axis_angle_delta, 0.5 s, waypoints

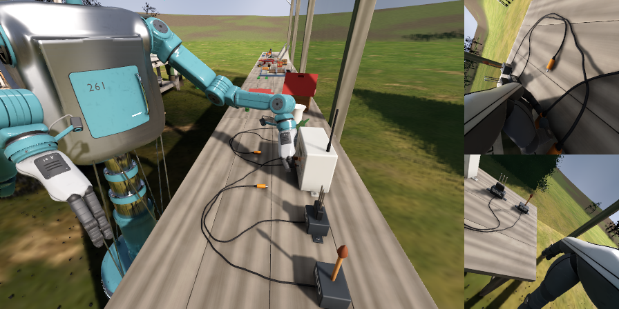R 429 -245 153, 0 0 -100, 100 0 0, 96, tips 15 -12 123, 21 106 124, 4 106 125. L 597 320 35, 20 33 -92, -42 88 22, 3, tips 18 -34 106, 18 -58 108, 7 -45 62. Base. Camera 816 -310 450, -53 69 -49, 80 60 -1

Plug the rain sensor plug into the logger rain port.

right position: 0.0 0.0 0.0
left position: 0.4 0.3 0.1; rotation: 0.17 -0.87 0.46 0.1; gripper: 0.0; thumb: 0.0 -0.5 -0.3; index: 0.2 0.7 -0.5; middle: 0.0 0.0 0.1
